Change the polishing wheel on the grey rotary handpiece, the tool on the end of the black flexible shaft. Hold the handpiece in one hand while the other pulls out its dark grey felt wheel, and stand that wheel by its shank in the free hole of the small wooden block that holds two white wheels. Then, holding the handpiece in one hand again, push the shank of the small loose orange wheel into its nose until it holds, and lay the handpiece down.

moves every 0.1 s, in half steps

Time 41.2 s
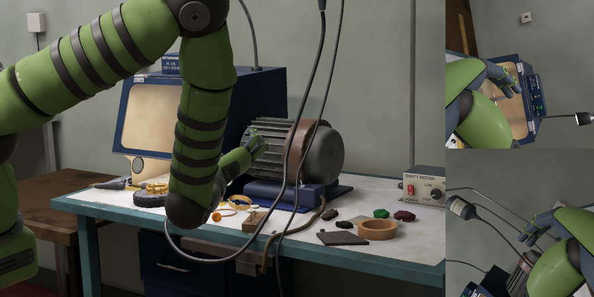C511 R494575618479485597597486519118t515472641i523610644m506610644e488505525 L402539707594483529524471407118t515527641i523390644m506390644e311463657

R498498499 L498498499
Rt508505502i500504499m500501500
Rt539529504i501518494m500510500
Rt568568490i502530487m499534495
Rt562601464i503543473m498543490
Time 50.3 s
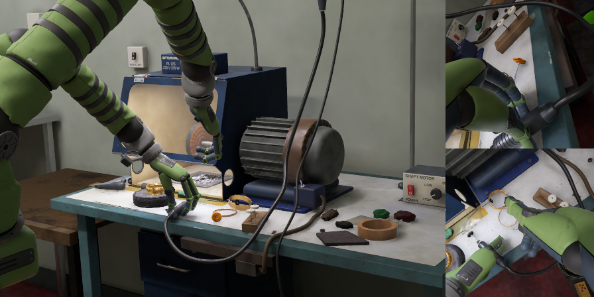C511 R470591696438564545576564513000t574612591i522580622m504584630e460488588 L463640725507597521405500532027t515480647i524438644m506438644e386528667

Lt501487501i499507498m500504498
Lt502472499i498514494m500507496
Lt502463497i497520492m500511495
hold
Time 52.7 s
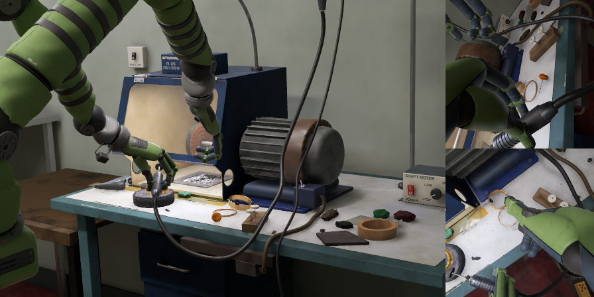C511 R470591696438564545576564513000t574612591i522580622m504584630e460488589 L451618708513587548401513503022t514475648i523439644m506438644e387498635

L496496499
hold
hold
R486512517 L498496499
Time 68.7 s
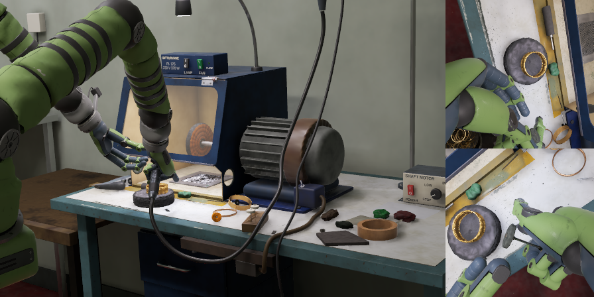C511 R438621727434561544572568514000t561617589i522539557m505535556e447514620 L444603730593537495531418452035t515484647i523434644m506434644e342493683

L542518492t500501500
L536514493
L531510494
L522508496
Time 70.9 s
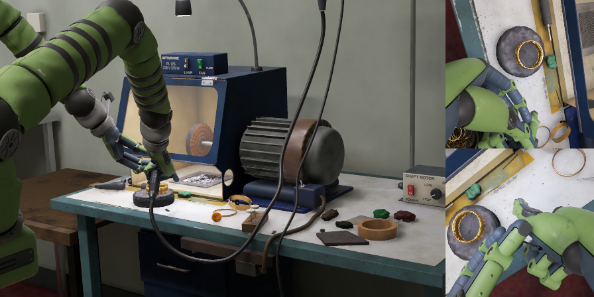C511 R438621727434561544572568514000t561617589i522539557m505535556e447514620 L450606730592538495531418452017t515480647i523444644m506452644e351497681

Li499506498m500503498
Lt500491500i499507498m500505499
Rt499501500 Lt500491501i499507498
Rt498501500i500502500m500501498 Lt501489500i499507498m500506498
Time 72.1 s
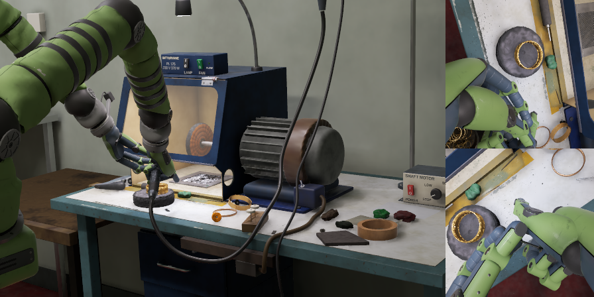C511 R438621727434561544572568514000t560618589i522538557m505534556e447514620 L450606730592538495531418452007t514474647i523452642m506453644e351496681

R499504487m500501501 L500492510t501488499i499502499m500510496
R499506484m500501501 L501490513
R500508483 L499488516
R498510482 L499486519
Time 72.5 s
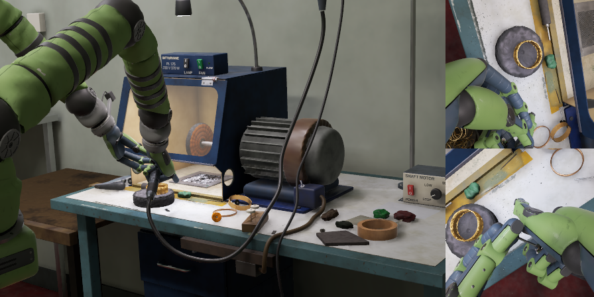C511 R438621726434561543572567515000t560618589i522539558m505534559e447513620 L451606730592539494531418453005t513473646i522454641m506452645e351497681

R499510480m500502499 L498484520t503488500i499505499m500510496
R498512479i500501499 L497484525
R499514477i500503498m500502495 L497482525
R497516476m500503494 L498482528502496497500t503485500
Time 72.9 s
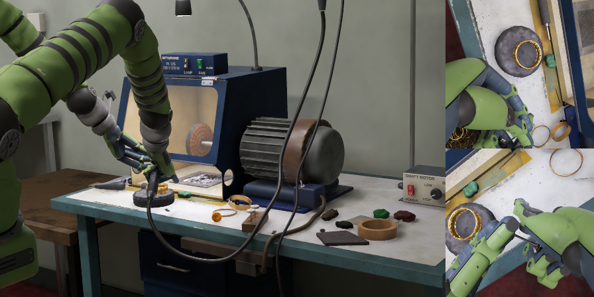C511 R438622725434562542572567515000t560618589i523539558m505535558e447513619 L451605730592539493531417453003t512473646i521458640m506453646e352497680

R497516473 L497480532
R496518471 L497478537
R496518471 L497476539
R496520471 L496476541
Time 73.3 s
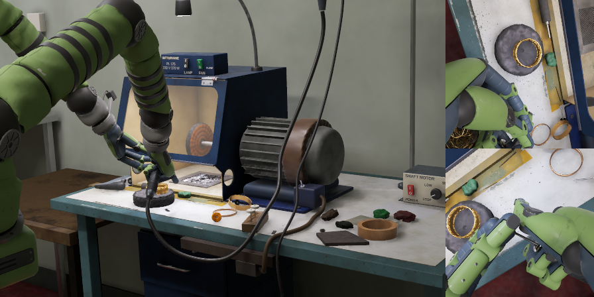C511 R438622724433563540572567516000t560618589i523539557m506535555e447513619 L451605730592538492531417454004t512474647i521458640m506453646e352497681

hold
hold
hold
R496520471 L495476543
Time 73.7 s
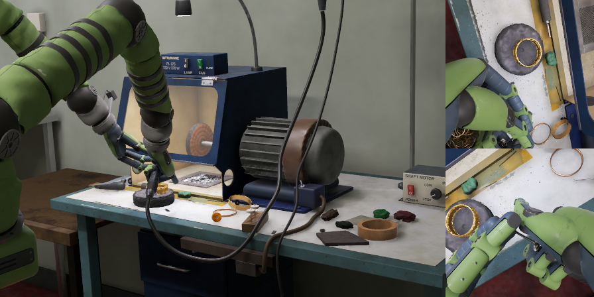C511 R438622724433563539572567516000t560618589i524539557m506535555e447514619 L451605730592538491531416454004t512475647i521459640m505453646e352497681

R496522471 L494476544
R496522468 L495474545
R496524468 L494474547
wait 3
R496524468 L495474550
L495472553
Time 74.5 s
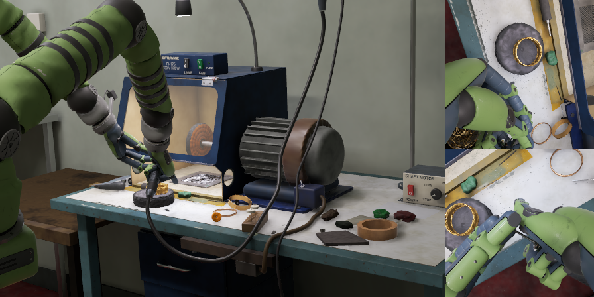C511 R438622723432564537572567516000t560618589i524538557m506535555e448514619 L452605730592539490531416455005t512475647i521459640m505452646e352497680

R495526465 L494472554
R496528463 L494470554
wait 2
L493470556
hold
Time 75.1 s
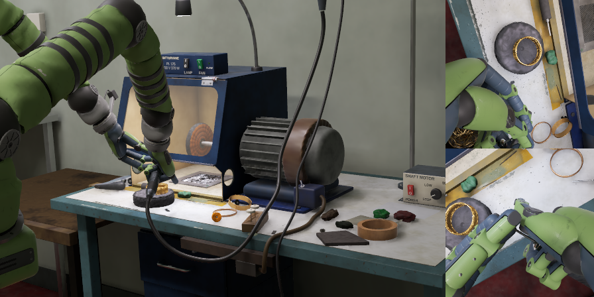C511 R438622723432564537572567517000t560618589i524538557m506535555e448514619 L452605730592539490530416455005t512475647i521459640m505452646e352497680

hold
R495528462 L493470556
R495530462 L492470558
R494530459 L492468560
R494532459
hold
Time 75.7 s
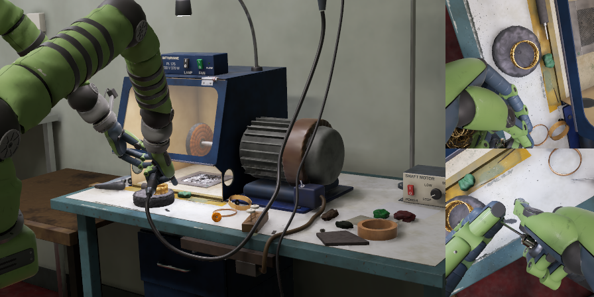C511 R438623722432564537572567516000t560618589i523536556m506535555e448513619 L451604732592539491531416455004t512474647i521459640m505451647e352497680

Rt503498501
R497524469t507497502
Rt510496502
Rt511495502
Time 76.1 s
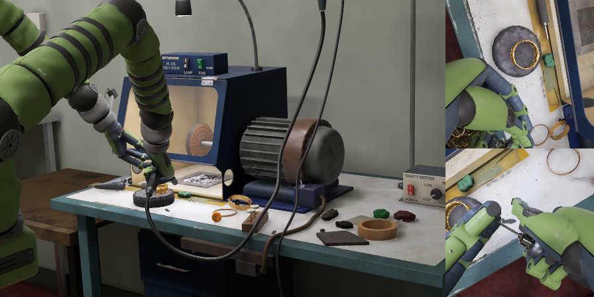C511 R438623722433564538572567516000t566616590i523535557m506535555e448513619 L452604732592539491531416455004t512474647i521459640m505451647e352497680

hold
L494472547
R496524468 L493472549
R495526465 L495470550
L494470551
R496528463
hold
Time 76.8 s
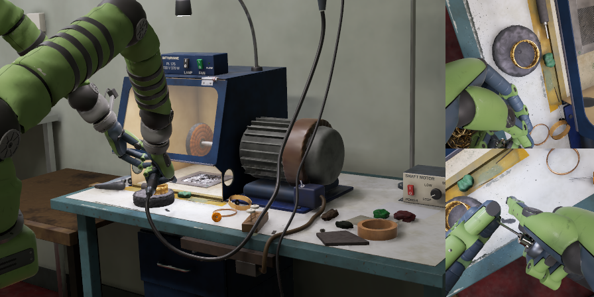C511 R438623721433564537572567516000t572613591i523534557m506535555e448513618 L452604732592539490531416455004t512474647i521459640m505451647e352497680

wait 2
R495528465 L494468554
R495530462 L495468557
L493466559
R496532461 L493466559
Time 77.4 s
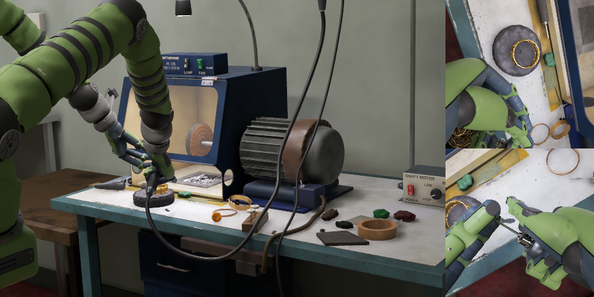C511 R438623721432564537572567517000t572613591i523534557m506535555e448513618 L452604732592539490531416455004t512474647i521459640m505451647e353497680

hold
R494532459 L493466559
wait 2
R494534457 L493466559
R495534455 L494466561
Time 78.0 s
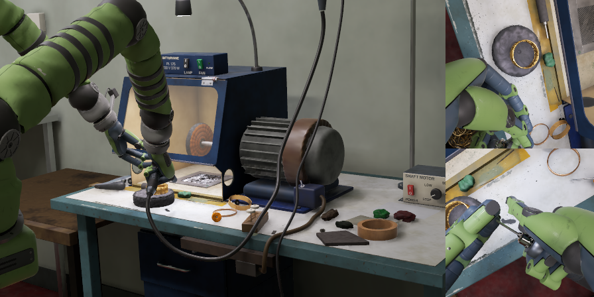C511 R438624720432564536572567517000t572613591i523534557m506535555e448513618 L452603734592538491531416455003t513473647i521459640m505452647e353497680

R493536454 L493464563
R499504487
L501492503t502489499i500501500
R501498496 Lt502492500i500500501m499509496
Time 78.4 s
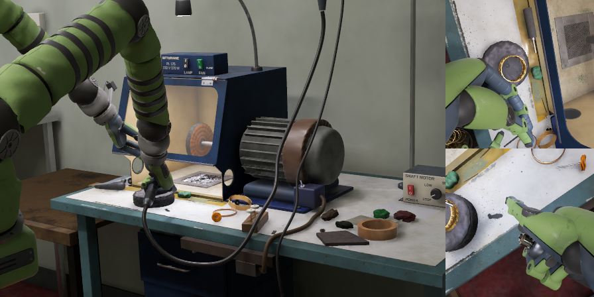C511 R438627716434562543572568514000t572613591i522534557m505535555e449511617 L451600741593538495531417453000t514470647i521457641m507453646e352497681

R499498497
Lt501492500i500501500m499509496
L498498499t501491499
hold
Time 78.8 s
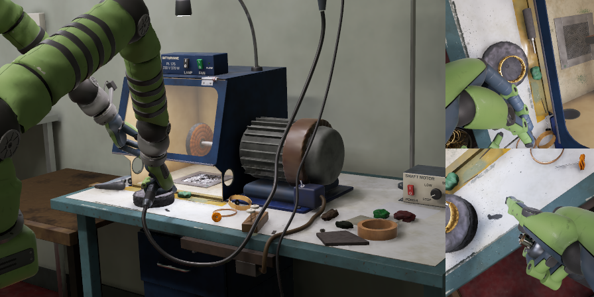C511 R438627716434561544572568514000t572613591i522534557m505535555e449511617 L451600741593537495531417453000t514470647i522457642m506454646e352497681

R499496497
R503476478 L502498494506500499500
R509450448 L507498486511502498500
R515424423 L511498481517504497500t501493500i500501500
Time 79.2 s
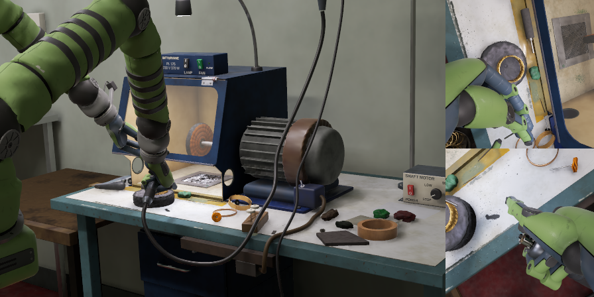C511 R438625714434561544572568514000t572613591i522534557m505535555e450508615 L452600741593537496530418451000t514468646i522456642m506458644e352497681

R518410408 L513498477519506496500t501495500m500500498
R515406404 L515498479521506495500t501494500i500503500
R515410408 L515500479519504496500t501493500i500504499
R511434432 L511498484514502497500t501493500m500502499
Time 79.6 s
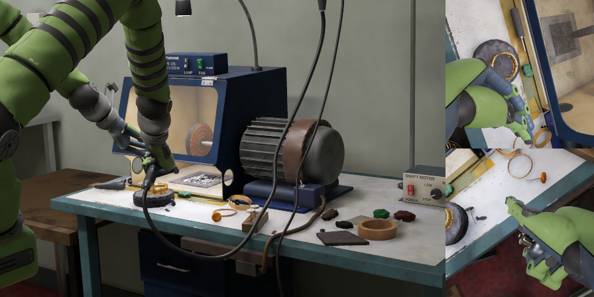C511 R441610698434561545572568514000t572613591i522534557m505535555e452493602 L454600737593536497527424441000t515467646i523456643m506457643e350498682

L505498489508502498500t501492500i499504498
Lt501491499i498505497m500503498
Lt501492499i498504498m500502498
Lt501501500i499500500m500500499
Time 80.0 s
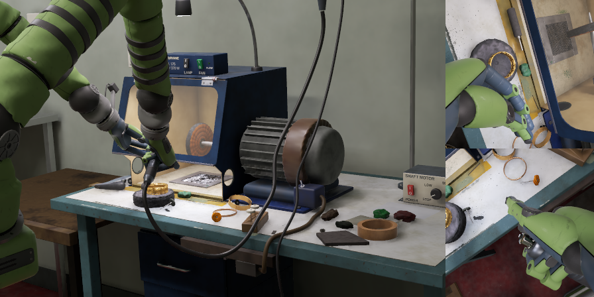C511 R442607695434561544572568514000t573613591i522534557m505535555e453489597 L455600736593535497526426439000t514466646i523456643m506457643e349498683

hold
L498498499t500501500i501500500
Lt500499500i500501500
hold
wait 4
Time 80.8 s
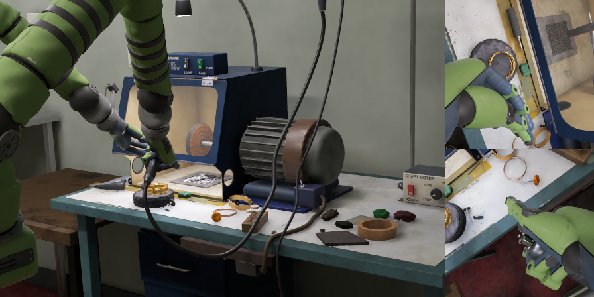C511 R442607695434561544572568514000t573613591i522534557m505535555e453489597 L455600736594535497526426439000t515468646i523456644m506456643e349498683

R512476469 L499502502508512506500i500500499m500499500
R524456441 L501506506516522511500t500504500i501494500m500493501
R536436416 L502510508523532516500t500511500i502485500m500490500
R540430406 L504510508525536517500t500513500i500483501m500485500
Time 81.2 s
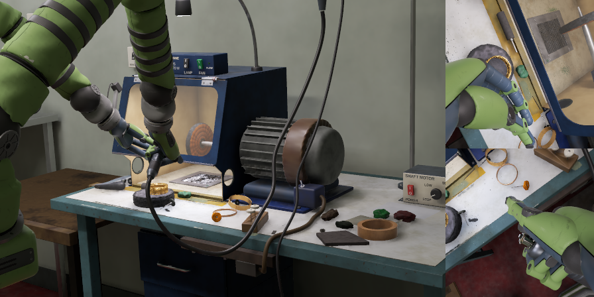C511 R445602688434561544572568514000t573613591i522534557m505535555e455484590 L455601737591540491524431432008t515472646i524449643m506450643e350499683

R546432405 L503512509527538517500m500486500
R550438406500500500500 L503512509527538517500m500491501
R560446406 L503512509527536517500i500498500
R568452406503500499500 L503510509526536518500
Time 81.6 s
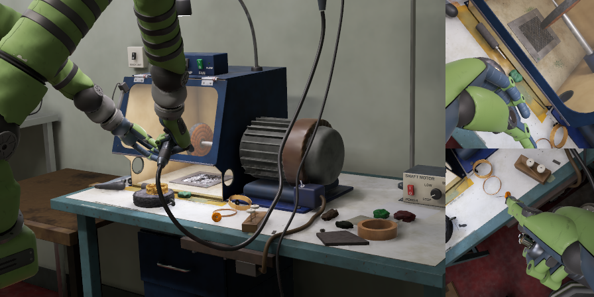C511 R454591672434561545572568514000t573613591i522534557m505535555e458477574 L455604738583552478513445417029t515480647i523437644m506437644e351502684

R580460405504500498500 L503510509526536518500
R586468404506500499500 L504512508526538518500
R593472404506498499500 L504512508527538517500
R596476403506498499500 L504512508527538517500
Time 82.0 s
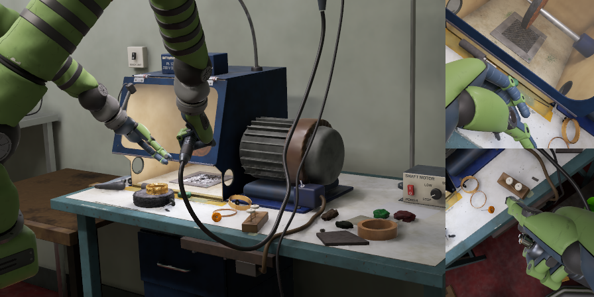C511 R466587659435560547573567516000t573613591i522534557m505535555e462474557 L456607739573562471501457410029t515480647i523436644m506437644e353504685

R599476406507500500500e533512403 L504512508526538515500
R600476404507500500500 L504512508525536517500
R600478404507500500500 L504510508525536517500
R600476404506500499500 L505510506527536517500
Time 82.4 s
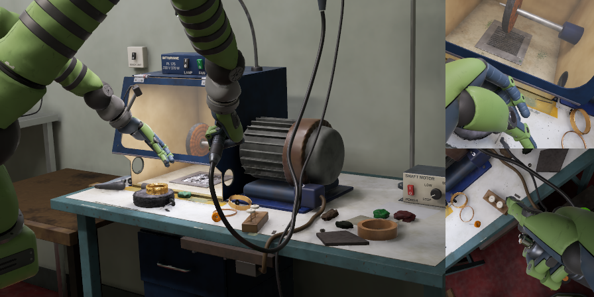C511 R484583642434557549573566520000t573613591i522534557m505535555e467476542 L456610740559574467484471406029t515480647i523436644m506437644e355508686

R598478405506500499500 L505512506527538517500
R599478406506500499500 L505512506527538517500
R598478405508500498500 L505512506526538518500
R599476406508500498500 L507512505527536517500
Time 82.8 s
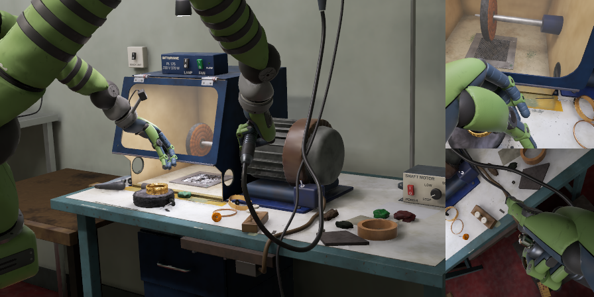C511 R500580628435555552573565523000t573613591i522534557m505535555e468478532 L456613741544584468466482408029t515480647i523436644m506437644e357511687

R599476403508500498500 L507514505527536517500
R594478409506500499500 L505514503526536515500
R567484432 L504518505525538517500
L504520505525538517500
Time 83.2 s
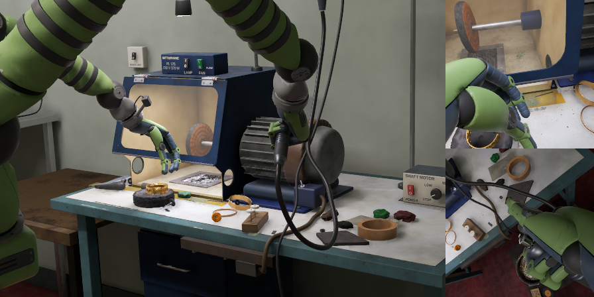C511 R514577615435554554573564525000t573613591i522534557m505535555e469480525 L457616742530592473449491414029t515480647i523436644m506437644e359515687

R510494485500500500500 L505522506527538517500
L505526506527536517500
L505530506527536517500
L507532505526536518500
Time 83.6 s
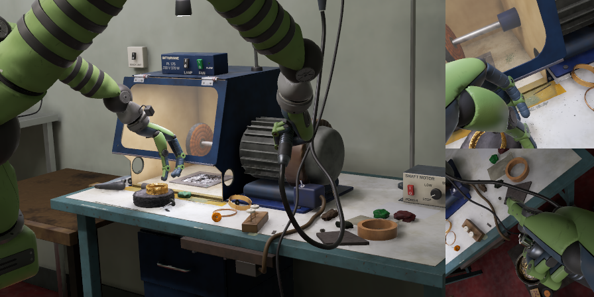C511 R515577614435553554573564525000t573613591i522534557m505535555e470481524 L457621744516597482433497426029t515480647i523436644m506437644e362519687

R497496501 L505536506525538517500
L507538507525538517500
L509544508525538517500m500495501
L510546510524536519500m500491501
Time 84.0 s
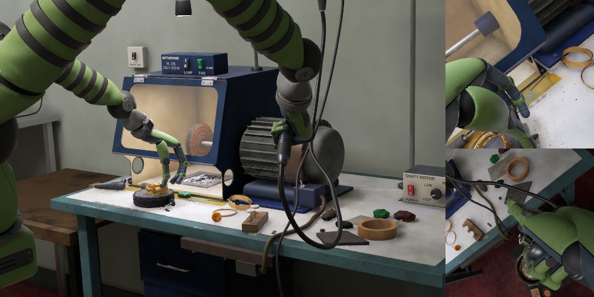C511 R515577614435553554573564525000t573613591i522534557m505535555e470481524 L457627745506600496420502440026t515480647i523436644m506443643e364524687

L509534508514526515500m500489502
Lm500489501
L502496504502506504500
Lm500491501
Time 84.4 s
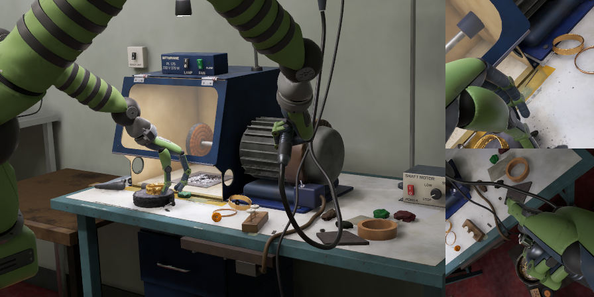C511 R515577614435553554573564525000t573613591i522534557m505535555e470481524 L458630746501600501415502448028t515480647i523436644m506437643e366528687

hold
hold
L502502501t500498500i500501499m500498500
L498514499t501494501i500504499m500501500
L497524501t501490500i499506498m500502499
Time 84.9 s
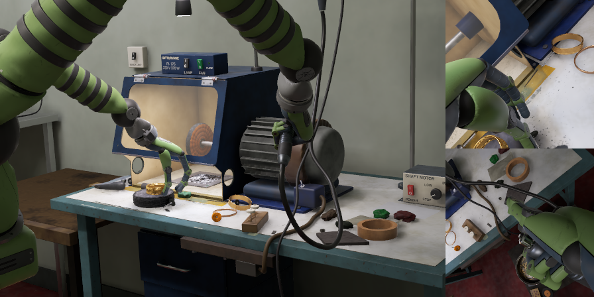C511 R515577614435553554573564525000t573613591i522534557m505535555e470481524 L458631746501600502414502448026t515478647i523438643m506437643e366528687

L496530502t501489500i499507498m500504499
L495530504t500505499i500498501m500501500
L497526505i501496502m500500501
L498518503
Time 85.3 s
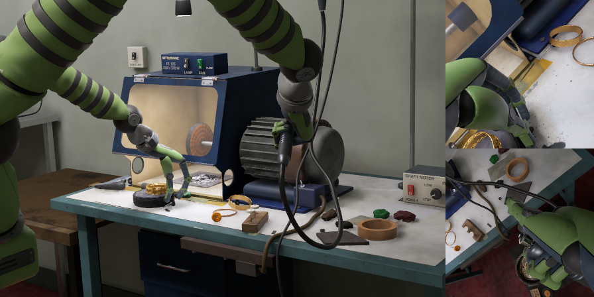C511 R515577614435553554573564525000t573613591i522534557m505535555e470481524 L458636747500600501415500448022t515477647i523440643m506439643e367533688

hold
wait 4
L497498501
L497496501
hold
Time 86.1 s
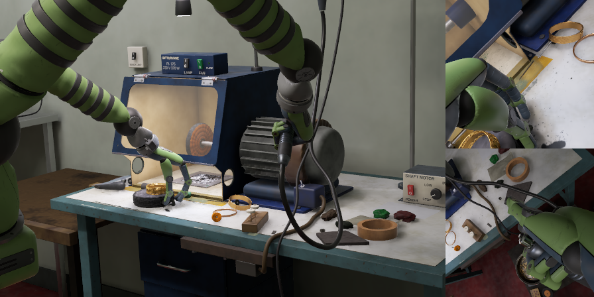C511 R515577614435553554573564525000t573613591i522534557m505535555e470481524 L458638747500600500415500448024t515478647i523439644m506438644e367534688

L497496501
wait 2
Lt499495500i500505500m500505500
hold
Lt500495500i500505500m500505500
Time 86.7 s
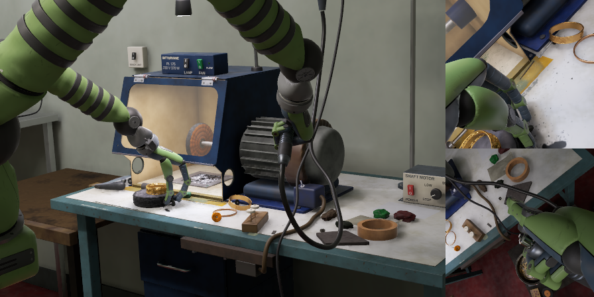C511 R515577614435553554573564525000t573613591i522534557m505535555e470481524 L458638747500600500415500448017t515475647i523443644m506442644e367534688

Lt500495500i500505500m500505500
Li500505500m500505500
Lt500496500i500505500m500505500
Lt500496499i500506500m500505500
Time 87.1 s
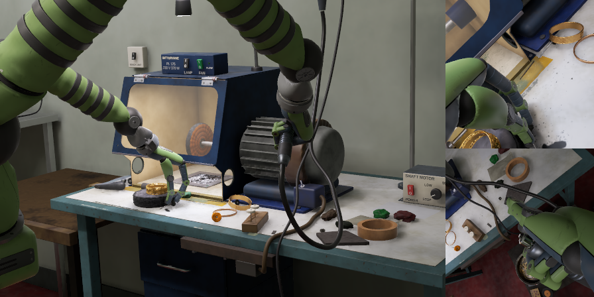C511 R515577614435553554573564525000t573613591i522534557m505535555e470481524 L458637747500600500415500448006t515470647i524449644m506449644e367534688

Li500501500m500505500
Lt500501500m500505500
Lt500498500i499504498m500501499
Lt500495500i499506498
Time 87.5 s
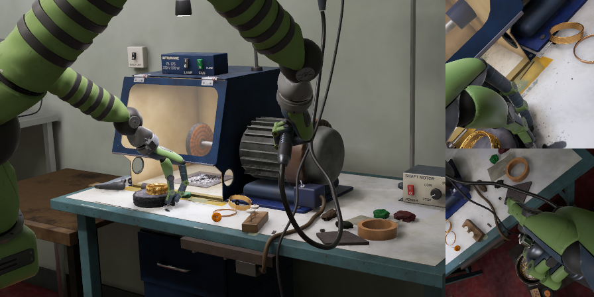C511 R515577614435553554573564525000t573613591i522534557m505535555e470481524 L458637747500600501415500448004t515470646i523450644m506452644e367534688

hold
Lt501494500i499503499
Lm500502499
hold
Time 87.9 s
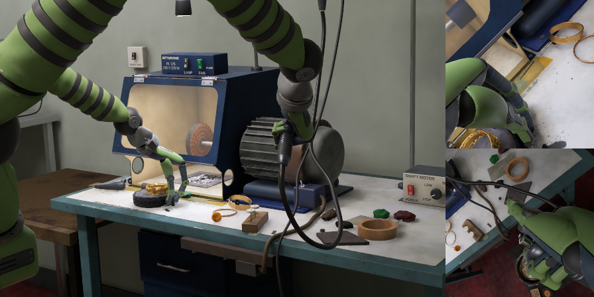C511 R515577614435553554573564525000t573613591i522534557m505535555e470481524 L458637747500600500415500448003t514469646i523451644m506451644e367534688

hold
L504498491500508500500
L508496481500518500500
L508496471500528500500
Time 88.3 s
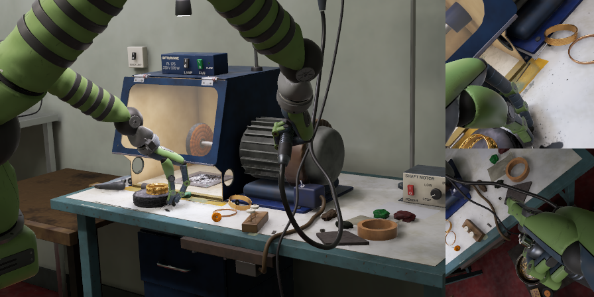C511 R515577614435553554573564525000t573613591i522534557m505535555e470481524 L459637746500600501412500453003t514469646i523451644m506451644e366535688

L505498465500536500500
L502498462500540500500
L500498461498544499500
L498498460498544499500
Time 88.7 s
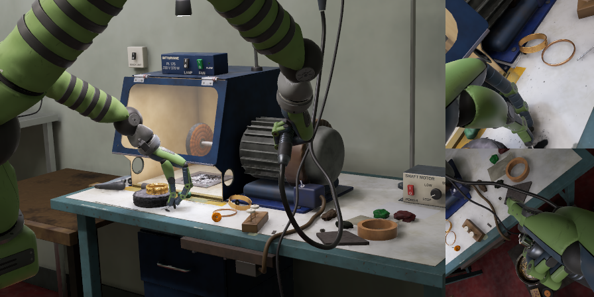C511 R515577614435553554573564525000t573613591i522534557m505535555e470481524 L459637741500600501405500470003t514469646i523451644m506451644e362537692

L497498462498544499500
L498498472498532499500
Lt501496500i500502500
Lt500499500i500501500m500501500
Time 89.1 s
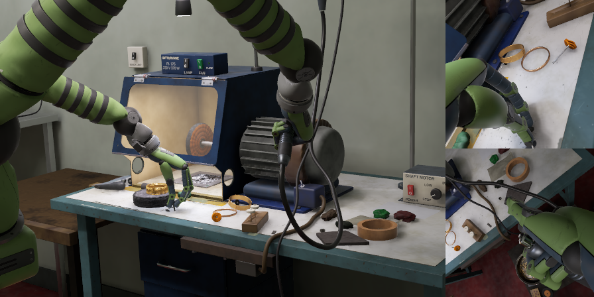C511 R515577614435553554573564525000t573613591i522534557m505535555e470481524 L459637736500600500401500489003t515469646i523451644m506451643e358541695

L497498498500502500500t500501500i500499500m500499500
Lt500502500m500498500
Lt500502500i500498499m500497500
Lt500503500i500497500m500497500
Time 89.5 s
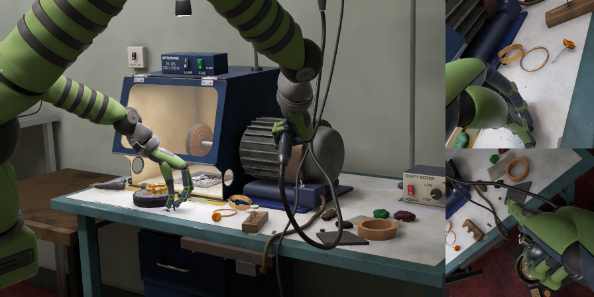C511 R515577614435553554573564525000t573613591i522534557m505535555e470481524 L459637736500600500401500490007t514471646i523449644m506448644e358541695

Lt500506500i500493500m500494500
Lt500511500i500488500m500489500
Lt500511500i500488500m500488500
hold
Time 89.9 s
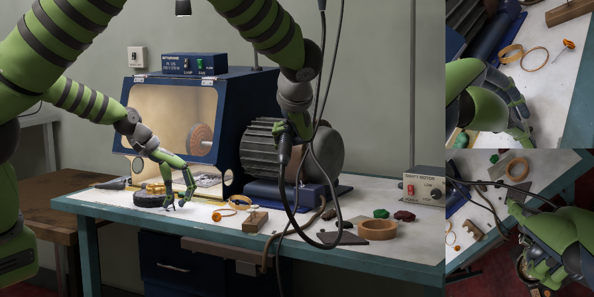C511 R515577614435553554573564525000t573613591i522534557m505535555e470481524 L459637736500600500401500490030t514481647i523436644m506436644e358541695

hold
hold
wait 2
L497480498500488500500
L496464495500476500500
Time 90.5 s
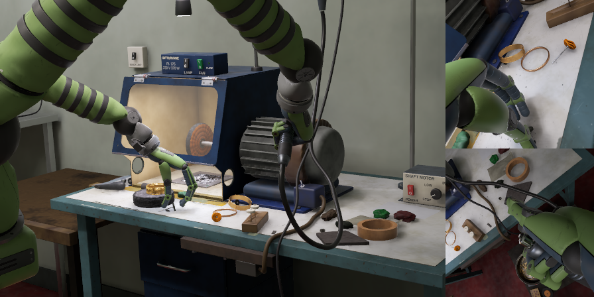C511 R515577614435553554573564525000t573613591i522534557m505535555e470481524 L459637735500600500401500487033t514483646i523435644m506434644e358540695

L496454495500466500500
L495458497500460500500
L497470498500458500500
L498482499502454501500
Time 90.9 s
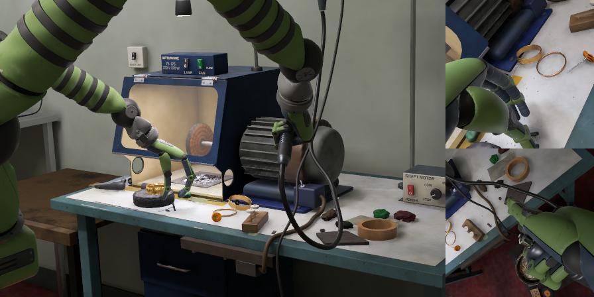C511 R515577614435553554573564525000t573613591i522534557m505535555e470481524 L459631735500600500406500466033t514483646i523435644m506434644e361528691

L497492501502452501500
L499496502502452501500
L499498502502450501500
L499498502502450501500
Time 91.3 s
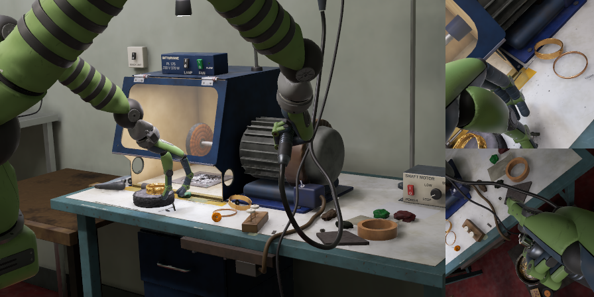C511 R515577614435553554573564525000t573613591i522534557m505535555e470481524 L459631735499600500418499443033t514483646i523435644m506434644e371521680

L499498502503450502500
L499496502503452502500
L501496503503452502500
L501498503503452502500
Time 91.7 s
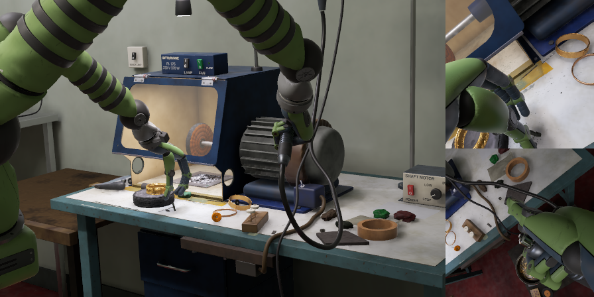C511 R515577614435553554573564525000t573613591i522534557m505535555e470481524 L459631735498600500434499425033t514483646i523435644m506434644e382519667

L502498501503450502500
L500500500503450502500
L500500500503450502500
L500500500503452502500
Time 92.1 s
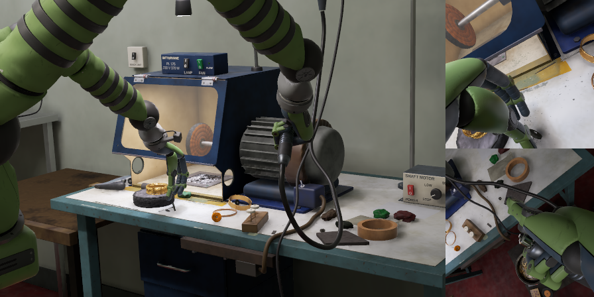C511 R515577614435553554573564525000t573613591i522534557m505535555e470481524 L460631736497600500460499408033t514483646i523435644m506434644e391524655

L500500500502452501500
L500498500502452501500
L500498500502452501500
L499500502502450501500
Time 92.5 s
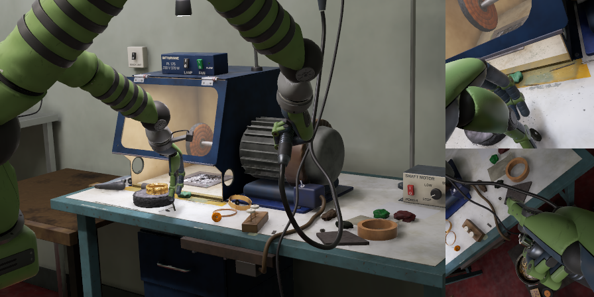C511 R515577614435553554573564525000t573613591i522534557m505535555e470480524 L460631736496600500482499402034t514483646i523435644m506434644e396531649

L500500500502450501500
L500500500502454501500
L498500499501466503500
hold
